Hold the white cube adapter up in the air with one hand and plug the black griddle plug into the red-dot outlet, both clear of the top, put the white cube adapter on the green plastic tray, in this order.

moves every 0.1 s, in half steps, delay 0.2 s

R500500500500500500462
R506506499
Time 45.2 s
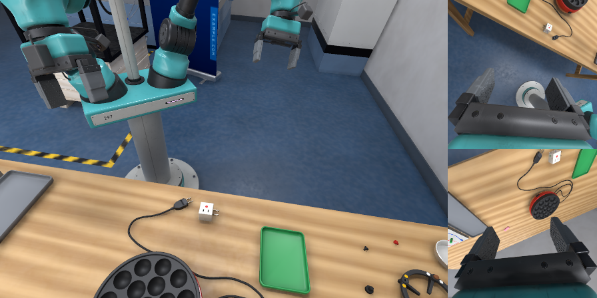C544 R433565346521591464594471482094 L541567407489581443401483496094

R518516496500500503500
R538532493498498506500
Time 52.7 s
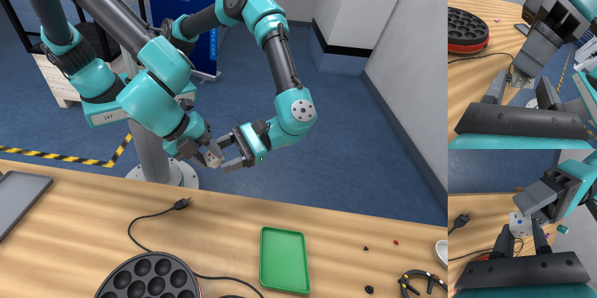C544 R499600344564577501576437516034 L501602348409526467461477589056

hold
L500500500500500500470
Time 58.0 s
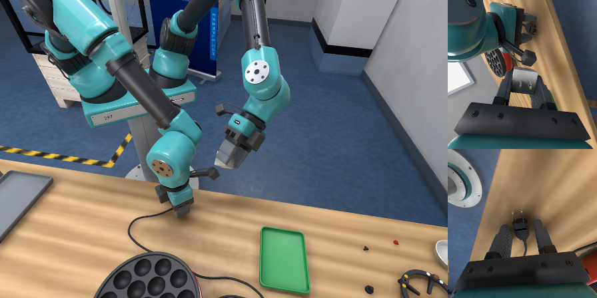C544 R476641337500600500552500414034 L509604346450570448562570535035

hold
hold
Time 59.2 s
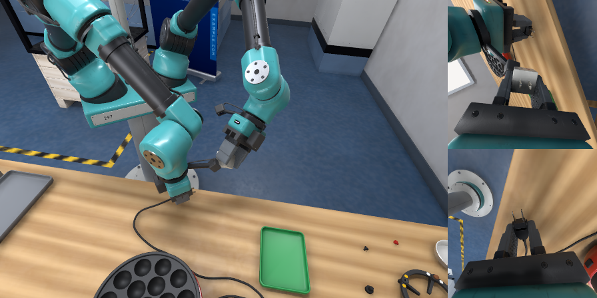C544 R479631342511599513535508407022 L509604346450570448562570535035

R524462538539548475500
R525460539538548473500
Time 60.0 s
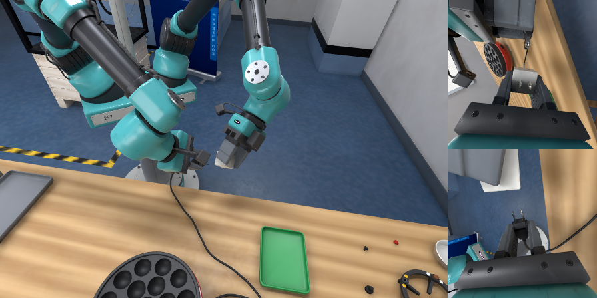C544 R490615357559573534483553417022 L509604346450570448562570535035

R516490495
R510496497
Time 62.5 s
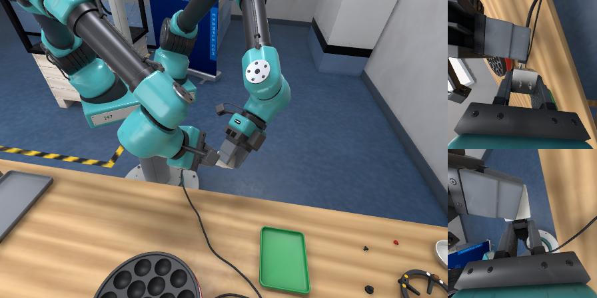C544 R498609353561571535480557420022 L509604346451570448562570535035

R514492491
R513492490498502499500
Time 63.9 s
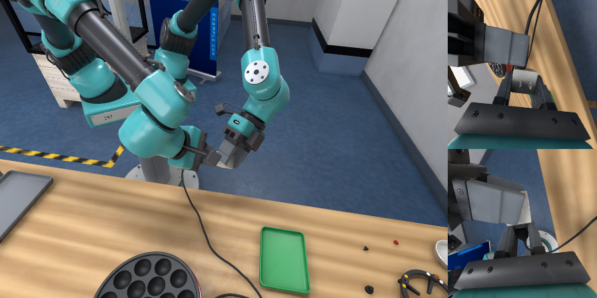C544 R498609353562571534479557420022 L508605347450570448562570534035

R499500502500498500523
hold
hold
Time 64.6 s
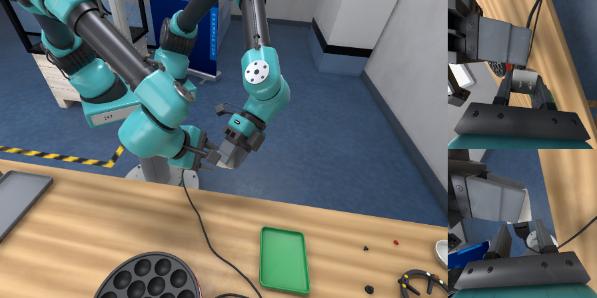C544 R498609353562571535480557420045 L509604346450570448562570535035

R489490494
R477476490
R465464483 L501500498502496501500
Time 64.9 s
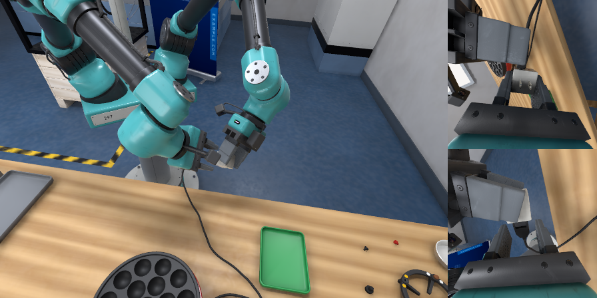C544 R497608353562571535480557420045 L509604346450570448562570535035

R456452479 L506502492504488505500
R450446480 L513506482507476510500
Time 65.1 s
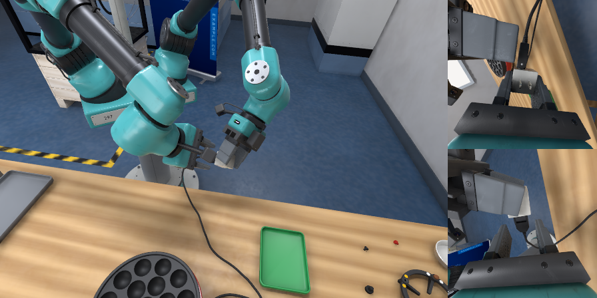C544 R493604351562571535480557420045 L509604346451570448562570536035

R449444481 L522510474512462517500
R450448480 L528514466518450523500
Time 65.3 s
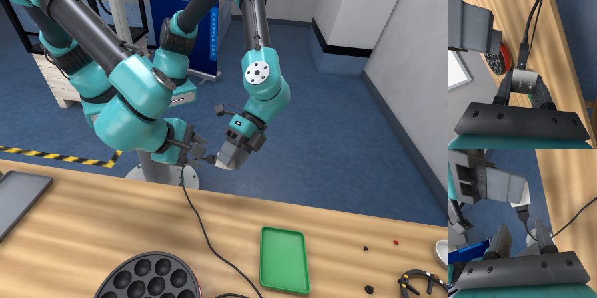C544 R488598349562571534480556420045 L510605345453569446556571542035

R459458484 L533516463521444526500
R474470491 L535516461521440526500
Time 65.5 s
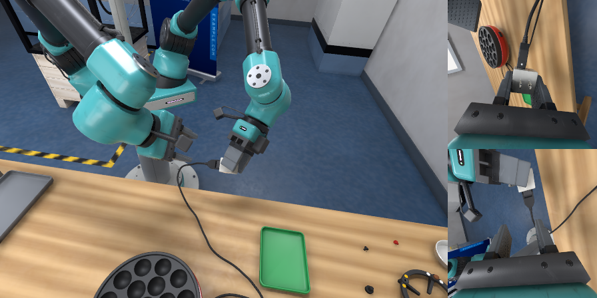C544 R482592347562571534480557420045 L513607341457569442541572556035

R486484495 L533516460519440524500
R494494498 L534516458518438526500
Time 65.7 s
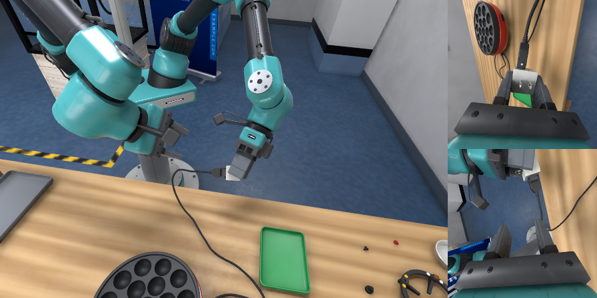C544 R479589346562571535480557420045 L517608337463570439520570569035

L532518461519440527500
L532516464519442524500
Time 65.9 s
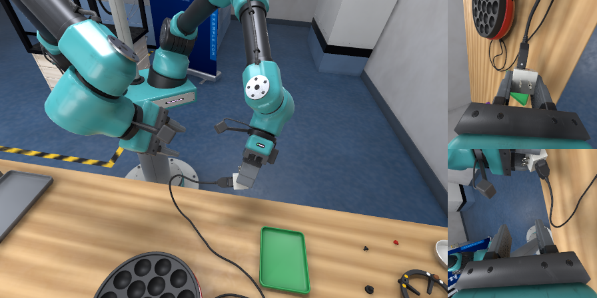C544 R479588345562571535480557420045 L521610332471571436496566575035

L531516466518444523500
L531516466518446523500
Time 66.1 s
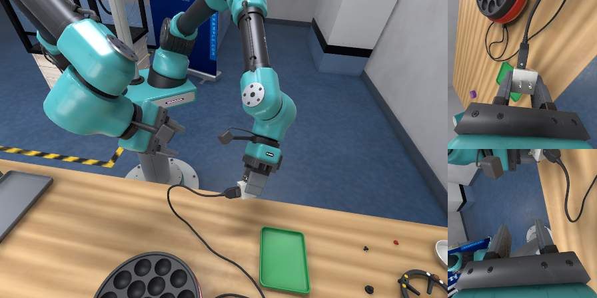C544 R479588346562571535480557420045 L524612328477574436474558577035

L531518466518446523500
L531516466519446522500
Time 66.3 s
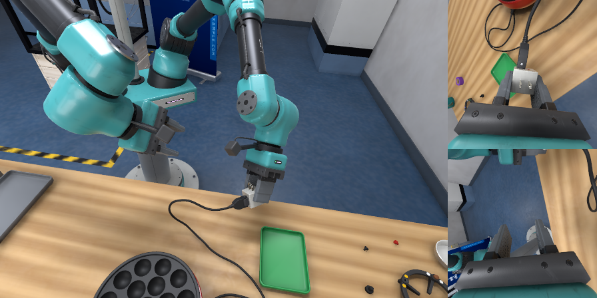C544 R479588346562571535480557420045 L528614325483576438453550573035

L531516466519444524500
L531516466519442524500
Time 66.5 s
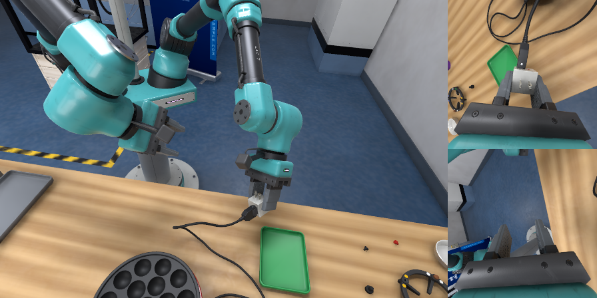C544 R479588346562571535480557420045 L531616321489579440435540565035

L532518464519440524500
L532518464521440526500
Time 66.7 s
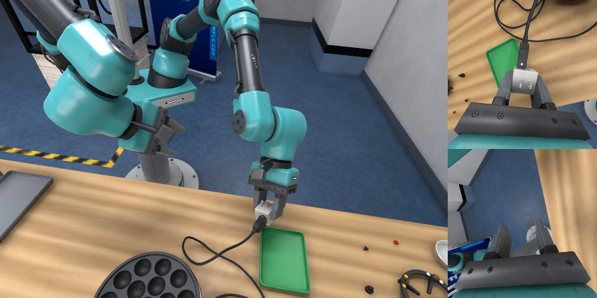C544 R479588346562571535480557420045 L535618318493583444419528552035

L532520464521440526500
L529526469519448522500
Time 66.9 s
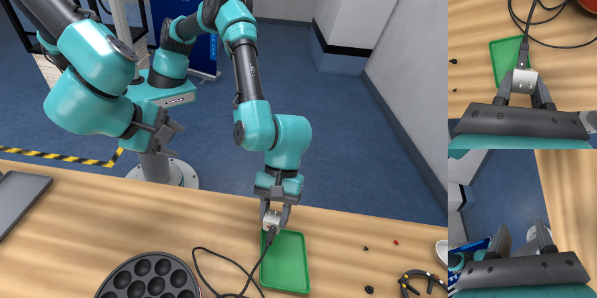C544 R479588346562571535480557420045 L538620314497586450408516534035

L522534474514458518500
L515540484509472512500
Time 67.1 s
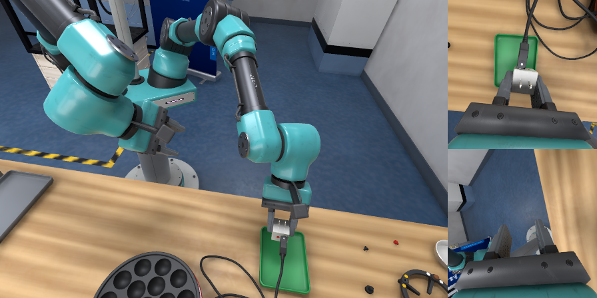C544 R479588346562571535480557420045 L541622310499590456401506516035

L506548492504486505500
L502540497502494501500
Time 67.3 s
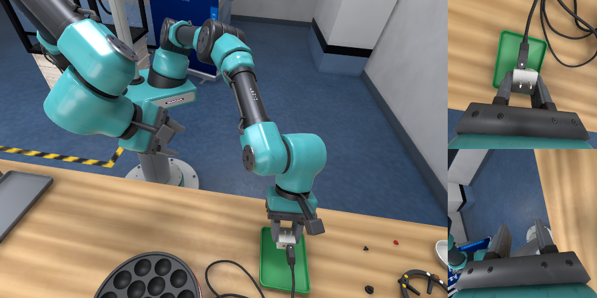C544 R479588346562571535480557420045 L543627308499591459400501504035

L501530498500498500500
L500518500
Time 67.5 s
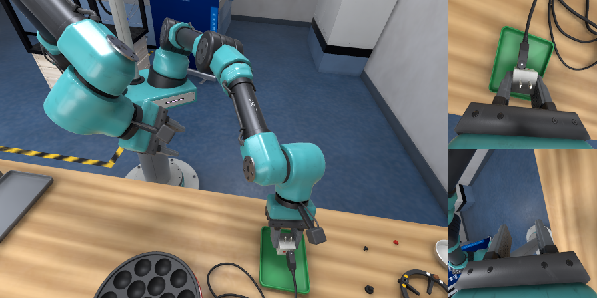C544 R479588346562571535480557420045 L543631308499592460400500502035

hold
hold
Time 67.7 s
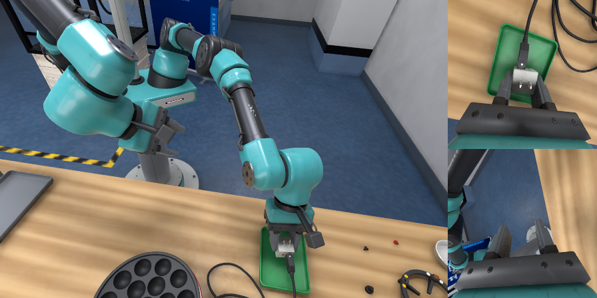C544 R479588345562571535480557420045 L543634308499591460400500502035

hold
hold
L500504500
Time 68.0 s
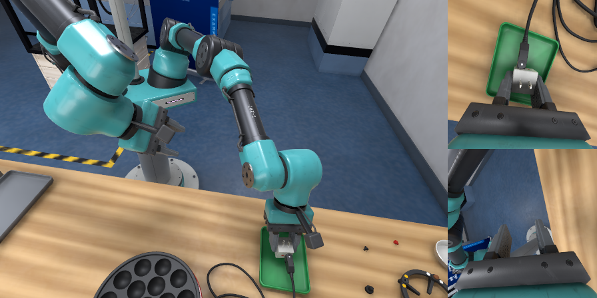C544 R479588345562571535480557420045 L543634308499591460400500502035

L500508500
L500512500
L500514500
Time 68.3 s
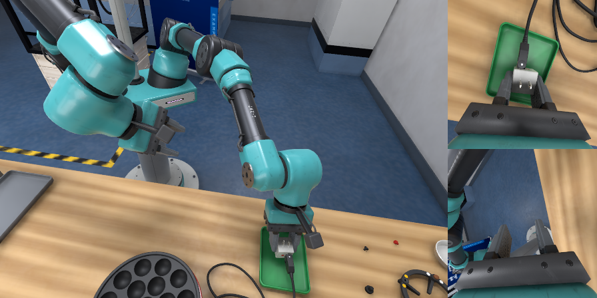C544 R479588346562571535480557420045 L543634308499591460400500502035

L503514500
L502512501
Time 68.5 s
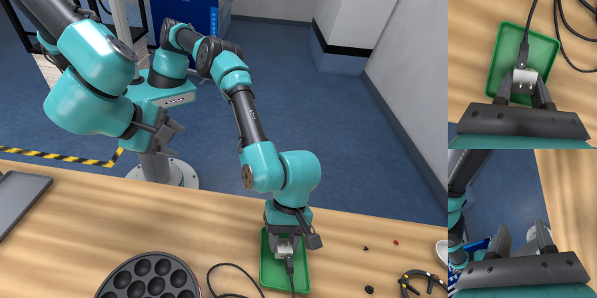C544 R479588346562571535480557420045 L543635308499591460400500502035

L500508500
hold
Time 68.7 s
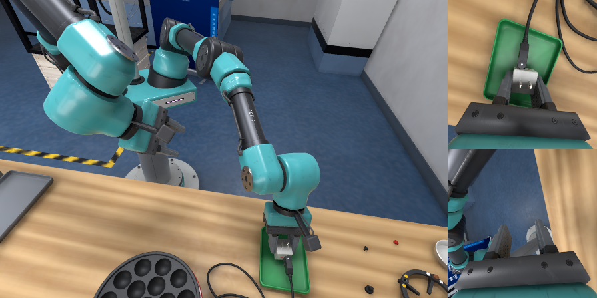C544 R479588346562571535480557420045 L543637308499591460400500502035

hold
hold
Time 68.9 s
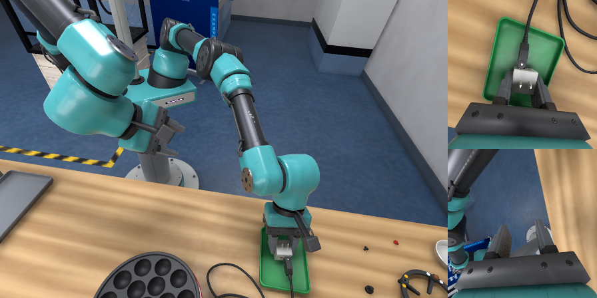C544 R479588346562571535480557420045 L543638308499591459400500502035

L500500500500500500510
L500500500500500500517
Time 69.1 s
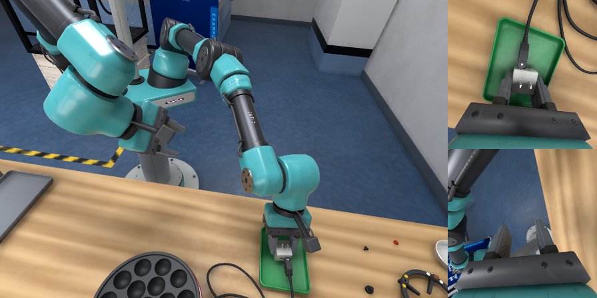C544 R479588346562571535480557420045 L543638308499591459400500502035

hold
hold
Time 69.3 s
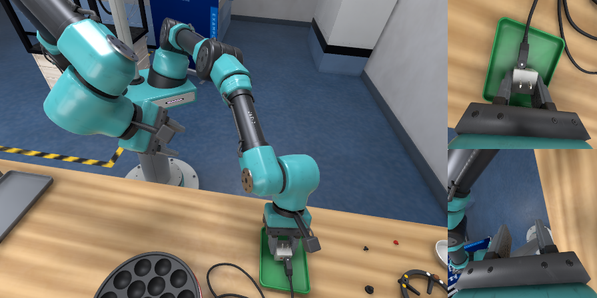C544 R479588346562571535480557420045 L543638308499591459400500502044

hold
L500498500
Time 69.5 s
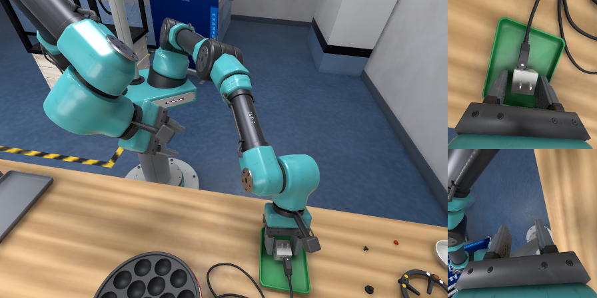C544 R479588346562571535480557420045 L543638308499591459400500502052

L500488503
L499474504
L500452510
